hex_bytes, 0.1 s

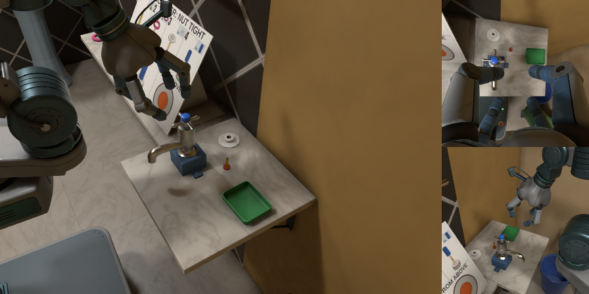R -107 438 597, 41 91 8, -11 14 -98, 65, tips 0 -40 157, 44 0 158, 0 44 158, -44 0 158. Camera 705, 1 69 72, 100 -1 0

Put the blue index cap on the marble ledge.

7A576E8338207EC848B9A8008248007C78008008007C7800839800800
